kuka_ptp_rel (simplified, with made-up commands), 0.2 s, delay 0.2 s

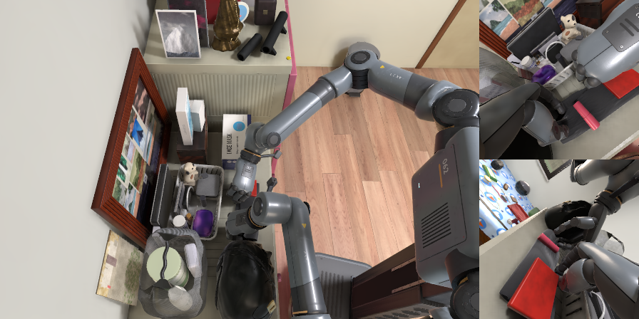R joints 56 55 -70 97 118 -30 -82, 587 -41 1122, 37 31 -88, -16 95 26, 0, tips 14 45 122, 24 51 124, 6 45 64, -14 43 56. L joints 48 42 -62 112 39 -89 82, 529 53 1143, -25 -5 -97, -95 -16 26, 22, tips 16 -28 123, 25 -66 124, 6 -67 124, -14 -66 121. Torso joints 923. Camera 494 361 2058, 10 -50 -86, -97 -22 2

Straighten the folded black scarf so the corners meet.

R: PTP_REL {A1 0.01, A2 0.02, A3 0.05, A4 -0.03, A5 0.05, A6 -0.07, A7 -0.02}
L: PTP_REL {A1 0.39, A2 -0.37, A3 -0.16, A4 -1.04, A5 0.16, A6 0.45, A7 -0.31}
L: GRIP(22.4)
